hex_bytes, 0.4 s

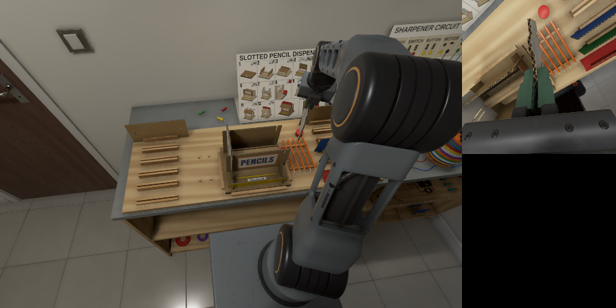R 256 466 532, 9 96 26, 95 0 -31, 4. Base. Head -8 55. Camera 753, 0 82 57, 100 0 0

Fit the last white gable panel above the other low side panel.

57458E7759287EF3A0FFF800800800800800
